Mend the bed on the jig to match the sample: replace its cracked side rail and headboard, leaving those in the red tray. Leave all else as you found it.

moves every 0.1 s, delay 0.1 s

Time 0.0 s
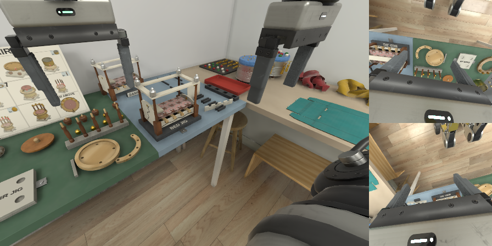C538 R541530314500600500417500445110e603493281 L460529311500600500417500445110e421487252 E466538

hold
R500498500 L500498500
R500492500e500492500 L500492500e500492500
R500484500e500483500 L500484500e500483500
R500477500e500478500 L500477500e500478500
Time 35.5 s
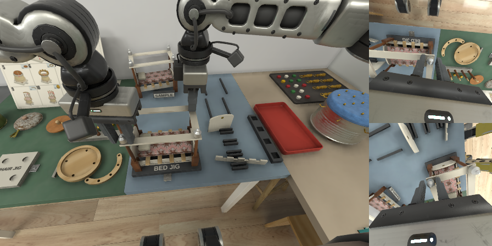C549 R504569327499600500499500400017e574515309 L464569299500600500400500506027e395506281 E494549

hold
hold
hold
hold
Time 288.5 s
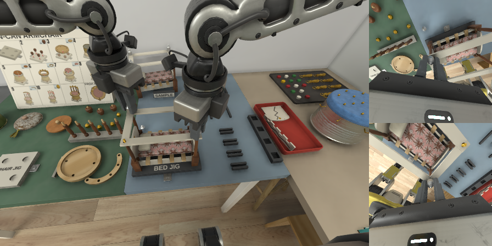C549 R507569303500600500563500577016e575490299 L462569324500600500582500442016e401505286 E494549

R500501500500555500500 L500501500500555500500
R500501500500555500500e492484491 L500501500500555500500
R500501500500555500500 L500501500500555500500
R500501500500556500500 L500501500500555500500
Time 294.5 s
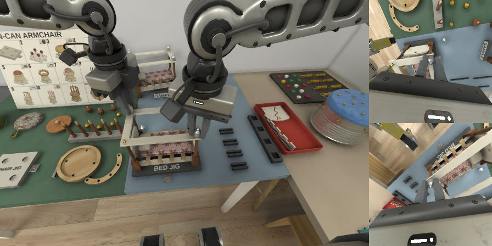C549 R507569303500600500411500546016e578502304 L462569324500600500540500592017e404497284 E494549

R500500500500555500500 L500500500500555500500
R500500500500556500500e497487496 L500500500500556500500
R500500500500556500500 L500500500500556500500
R500500500500555500500e497488495 L500501500500555500500
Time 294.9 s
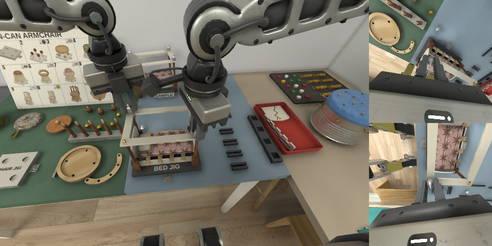C549 R507569303500600500475500597016e577498302 L462569324500600500595500532017e402501285 E494549

R500500500500555500500 L500500500500555500500
R500500500500555500500e496486493 L500500500500555500500
R500500500500556500500 L500500500500556500500
R500500500500556500500 L500500500500556500500e499504501
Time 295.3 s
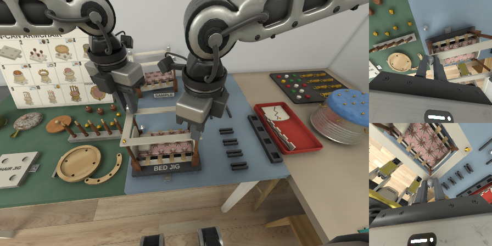C549 R507569303500600500554500584016e575492300 L462569324500600500587500451017e401505286 E494549

R500500500500555500500 L500500500500555500500
R500500500500555500500e493484492 L500501500500555500500
R500500500500555500500 L500501500500556500500
R500500500500555500500 L500500500500556500500
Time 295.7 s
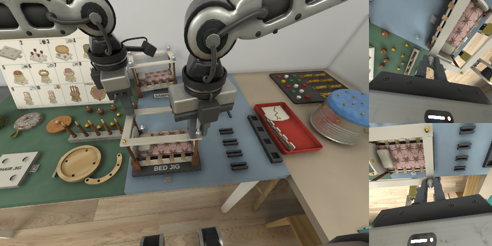C549 R507569303500600500599500516016e573486297 L462569324500600500523500403017e401508286 E494549

R500500500500556500500 L500500500500555500500
R500500500500556500500e489482487 L500501500500555500500
R500500500500555500500 L500501500500556500500
R500500500500555500500 L500500500500556500500e499503500
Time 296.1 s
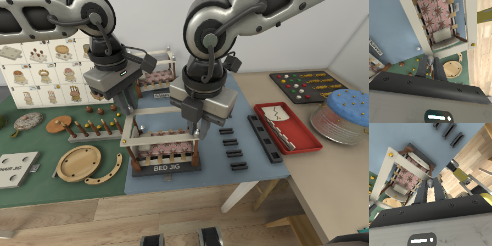C549 R507569303500600500578500437016e569479292 L462569324500600500443500418017e400511287 E494549

R500500500500555500500 L500500500500555500500
R500500500500548500500 L500500500500548500500
R500500500500537500500 L500500500500537500500
R500500500500523500500 L500500500500523500500
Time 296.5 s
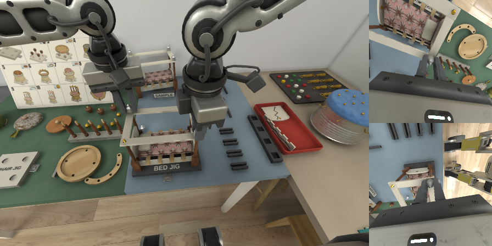C549 R507569303500600500513500401016e563472286 L462569324500600500402500480017e400513287 E494549

L500500500500510500500
R500500500500502500500
hold
hold
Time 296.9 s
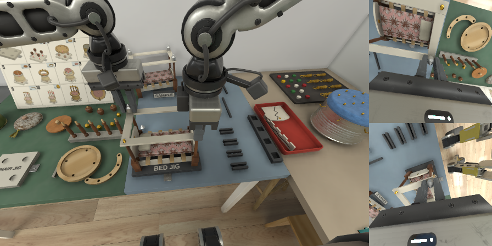C549 R507569303500600500499500400016e561470285 L462569324500600500400500494017e400514287 E494549

R500500500500499500510 L500500500500500500510
hold
hold
hold
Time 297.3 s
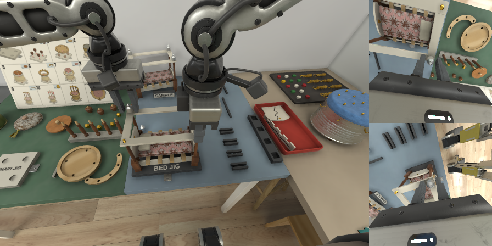C549 R507569303500600500500500400026e561470285 L462569324500600500400500494027e400514287 E494549

R500500500500495500500 L500500500500494500500
R500500500500485500500 L500500500500484500500
R500500500500470500500 L500500500500470500500e501493499
R500500500500456500500 L500500500500456500500
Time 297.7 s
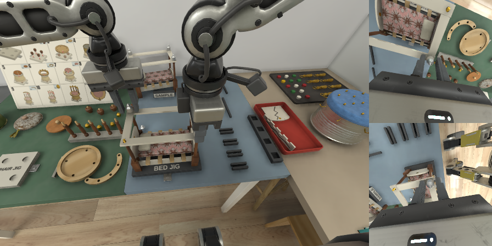C549 R507569302500600500523500403026e564472287 L462569324500600500405500470027e400513287 E494549

R500500500501448500500 L500500500500448500500
R500500500501445500500 L500501500500445500500
R500500500500444500500 L500500500500444500500
R500500501500445500500 L500500500500444500500e502492499
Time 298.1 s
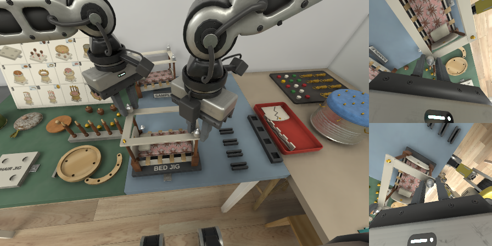C549 R507569302500600500581500441026e568478291 L462569324500600500447500415027e400511287 E494549

R500500501500445500500 L500500500500445500500
R500500500500445500500 L500499500500445500500
R500501500500445500500e506513508 L500500500500444500500
R500501500500444500500 L500500500500444500500
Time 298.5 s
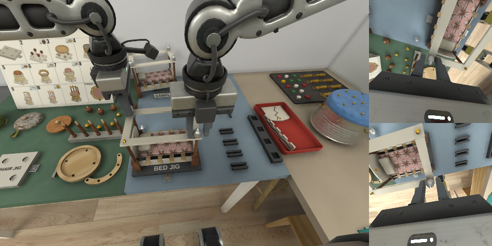C549 R507569303500600500598500520026e573486296 L462569324500600500527500404027e400509286 E494549

R500500499500444500500 L500500500500445500500
R500500500500445500500 L501500500500445500500e502491498
R500500500500445500500 L500500500500445500500
R500500500500445500500e504511505 L500500500500444500500
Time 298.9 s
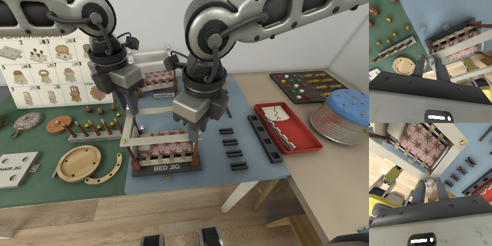C549 R507569303500600500550500586026e575492300 L462569324500600500590500456027e401506286 E494549

R500500500500445500500 L500500500500444500500
R500500500500444500500 L500500500500445500500
R500500500500444500500e503511504 L500500500500445500500e504489498
R500500500500445500500 L500500500500445500500
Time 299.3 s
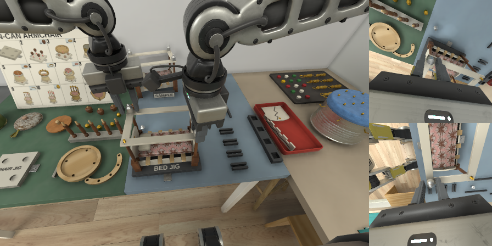C549 R507569303500600500469500595026e577497302 L462569324501600500593500537027e402503285 E494549

R500500500500445500500 L500499500500444500500
R500500500500445500500e502511504 L500500500500444500500
R500500500500445500500 L500500500500445500500
R500500500500444500500e501509503 L500500500500445500500
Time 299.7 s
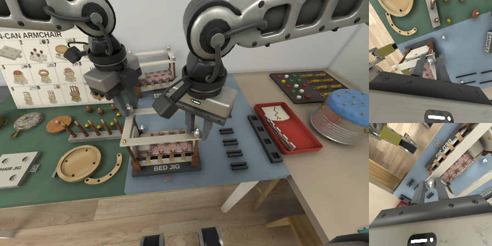C549 R506569303500600500409500542026e578502304 L462569324500600500535500594027e404498284 E494549

R500501500500451500500 L500500500499451500500
R500500500500463500500 L500500500499463500500
R500500500500477500500 L500500500500478500500
L500500500500491500500
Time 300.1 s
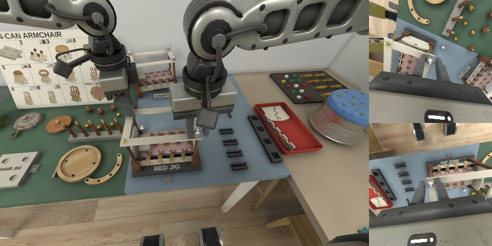C549 R506569303500600500402500478026e578506305 L462569324500600500472500596027e405495283 E494549

L500500500500498500500
R500500500500500500500
R500500500500500500473 L500500500500500500473
hold
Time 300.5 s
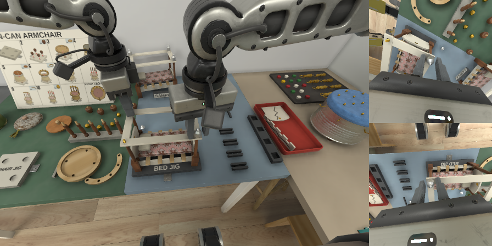C549 R507569303500600500403500474026e578507305 L462569324500600500467500595027e406494283 E494549

hold
hold
R500500500500506500500 L500500500500506500500
R500500500500516500500e499494498 L500500500500516500500
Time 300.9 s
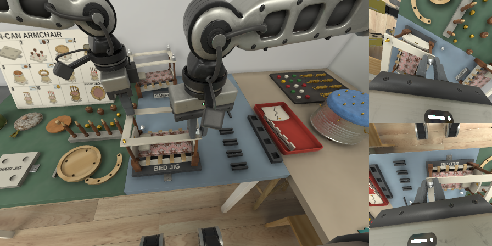C549 R507569303500600500403500475017e578507305 L462569324500600500468500595017e406494283 E494549

R500500500500530500500 L500500500500530500500e499503501
R500500500500544500500 L500500500500544500500
R500500500500552500500 L500500500500552500500
R500500500500555500500e498490497 L500500500500555500500
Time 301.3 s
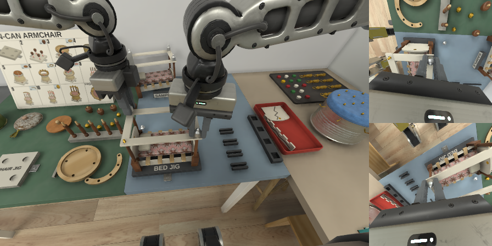C549 R507569303500600500407500537017e578503304 L462569324500600500530500595017e404497284 E494549

R500500500500555500500 L500500500500555500500
R500500500500555500500 L500500500500555500500
R500500500500556500500e497487495 L500500500500556500500
R500500500500556500500 L500500500500556500500
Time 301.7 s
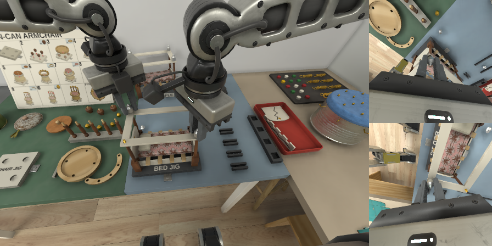C549 R507569303500600500455500589017e577500303 L462569324500600500586500551017e403501285 E494549

R500500500500555500500 L500500500500555500500
R500500500500555500500e497487494 L500500500500555500500e498505500
R500500500500555500500 L500500500500555500500
R500500500500555500500 L500500500500556500500
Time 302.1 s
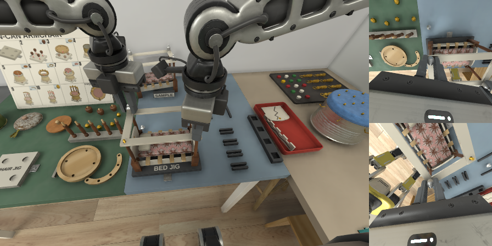C549 R507569303500600500536500593017e576494301 L462569324500600500596500471017e402504286 E494549

R500500500500556500500 L500500500500556500500
R500500500500556500500e493484492 L500500500500555500500
R500500500500555500500 L500500500500555500500
R500500500500555500500 L500500500500556500500e498504500
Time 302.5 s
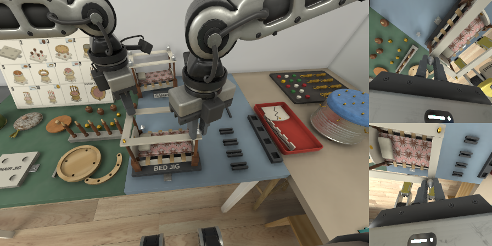C549 R507569303500600500593500536017e574488298 L462569324500600500542500409017e401508286 E494549

R500500500500555500500 L500500500500556500500
R500500500500555499500 L500500500500555500500
R500500500500556499500 L500500500500555500500
R500500500500556500500e487481487 L500500500500556500500e499504501
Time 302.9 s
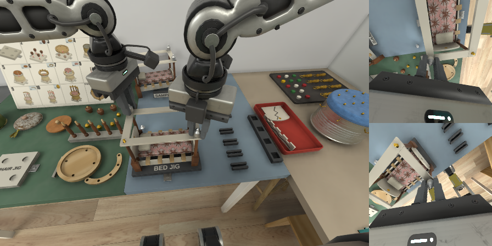C549 R507569303500600500589500455017e571482294 L462569324500600500461500408017e400510287 E494549

R500500500500555500500 L500500500500556500500
R500500500500555500500 L500500500500555500500
R500500500500549500500 L500500500500548500500
R500500500500537500500 L500500500500537500500
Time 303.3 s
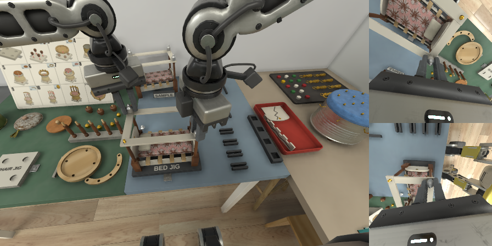C549 R507569303500600500527500404017e565474289 L462569324500600500406500466017e400513287 E494549

R500500500500522499500 L500500500500523500500
R500500500500509500500 L500500500500510500500
R500500500500502500500
hold
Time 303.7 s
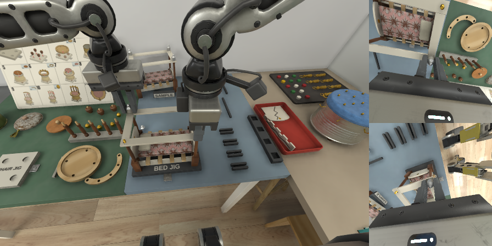C549 R507569303500600500499500400017e562471286 L462569324500600500400500494017e400515287 E494549

hold
R500500500500500500510 L500500500500500500510
hold
hold
hold
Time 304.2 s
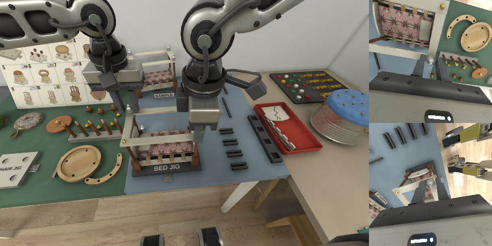C549 R506569303500600500499500400027e562471286 L462569324500600500400500494027e399515287 E494549

R500500500500494500500 L500500500500494500500
R500500500500484500500 L500500500500484500500e500496499
R500500500500470500500 L500500500500470500500
R500500500500456500500 L500500500500456500500
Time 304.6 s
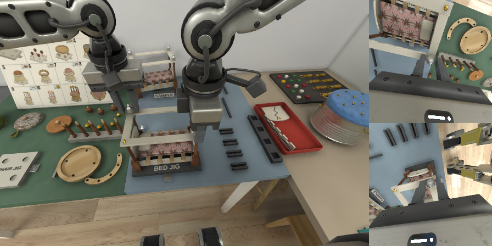C549 R507569303500600500510500400027e563472287 L462569324500600500401500483027e400514287 E494549

R500500500500448500500 L500500500500448500500
R500500500500445500500 L500500500500445500500e500492498
R500500500500444500500 L500500500500444500500
R500500500500445500500 L500499500500444500500
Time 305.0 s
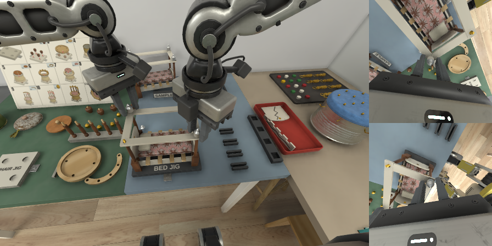C549 R507569303500600500574500433027e568479292 L462569324500600500438500421027e400512287 E494549

R500500500500445500500 L500500500500445500500
R500500500500445500500e507514508 L500500500500445500500e501493498
R500500500500445500500 L500500500500444500500
R500500500500444500500 L500500500500444500500
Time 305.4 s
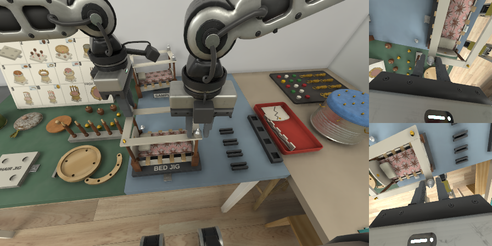C549 R507569303500600500599500510027e573486297 L462569324500600500517500401027e400509286 E494549

R500500500500444500500 L500500500500445500500
R500500500500445500500e505512506 L500500500500445500500e502491498
R500501500500445500500 L500500500500445500500
R500500500500445500500 L500500500500444500500
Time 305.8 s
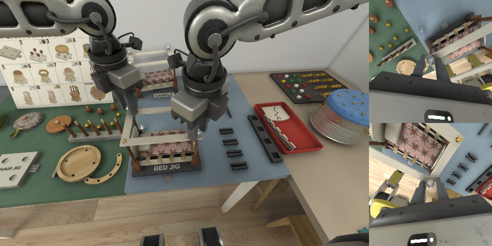C549 R507569303500600500559500581027e575492300 L462569324500600500584500446027e401506286 E494549

R500500500500445500500e504511505 L500500500501444500500
R500500500500444500500 L500500500500445500500
R500500500500444500500 L500500500500445500500e504490498
R500501500499445500500 L500500500500444500500
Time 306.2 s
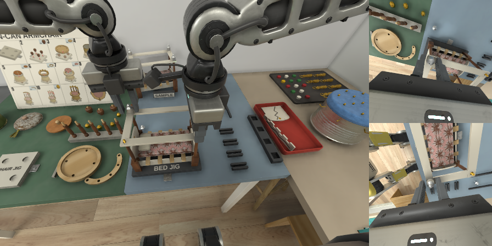C549 R506569303500600501480499598027e577498302 L462569324500600500596500527027e402503285 E494549

R500500500500445500500e502509503 L501499500500444500500
R500500500500445500500 L500500500500445500500
R500500500500445500500 L500500500500445500500
R500500500500444500500e501509503 L500500500500445500500
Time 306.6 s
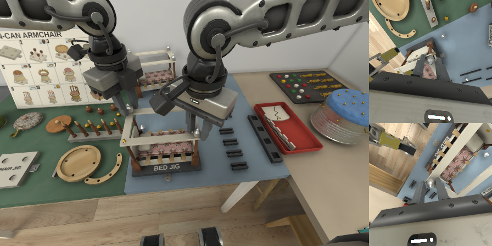C549 R507569303500600500414500551027e578502304 L462569324500600500544500590027e404498284 E494549

R500500500500451500500 L500500500500451500500
R500500499500463500500 L500500499500463500500
R500500500500478500500 L500500500500478500500e503493498
R500500500500491500500 L500500500500491500500
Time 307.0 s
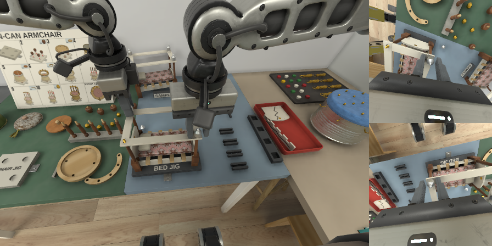C549 R507569303500600500402500482027e578506305 L462569324500600500475500597027e405495283 E494549

R500500500500498500500
hold
R500500500500500500473 L500500500500500500473
hold
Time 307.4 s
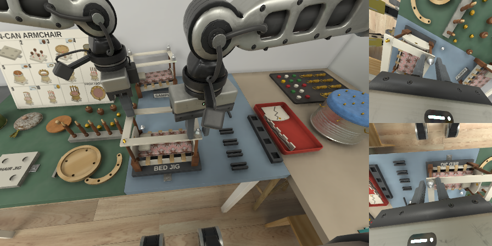C549 R507569302500600500403500474027e579507305 L462569324500600500468500595027e406494283 E494549

hold
hold
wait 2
R500500500500511500500 L500500500500511500500
R500500500500523500500 L500500500500523500500
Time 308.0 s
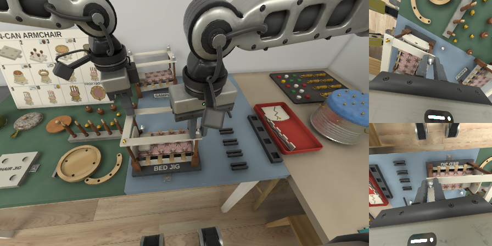C549 R507569302500600500403500474016e578507305 L462569324500600500467500595017e406494283 E494549

R500500500500537500500e498490497 L500500500500537500500
R500500500500549500500 L500500500500549500500
R500500500500555500500 L500500500500555500500
R500500500500555500500 L500500500500556500500
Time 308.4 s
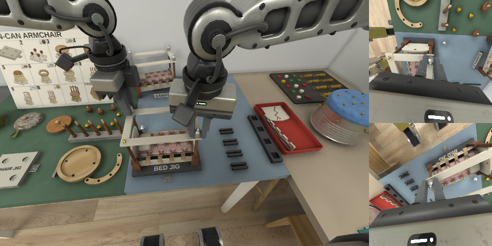C549 R507569303500600500404500526016e578504304 L462569324500600500520500598017e404497284 E494549

R500500500500555500500e497488496 L500500500500555500500
R500500500500556500500 L500500500500555500500
R500500500500556500500 L500500500500555500500e499506502
R500500500500555500500 L500500500500555500500
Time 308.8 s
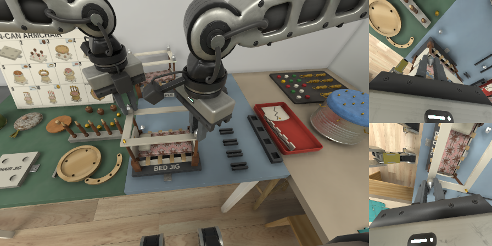C549 R507569303500600500455500589016e577499303 L462569324500600500586500551017e402502285 E494549

R500500500500555500500e496487495 L500500500500556500500
R500500500500556500500 L500500500500556500500
R500500500500556500500 L500500500500555500500
R500500500500555500500e495486493 L500500500500555500500
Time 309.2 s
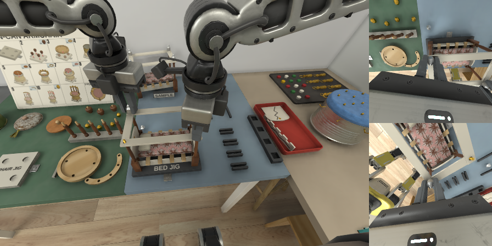C549 R507569303500600500536500593016e576494301 L462569324500600500595500470017e401505286 E494549

R500500500500555500500 L500500500500556500500
R500500500500555500500 L500500500500556500500e499505501
R500500500500555500500 L500500500500555500500
R500500500500556500500 L500500500500555500500
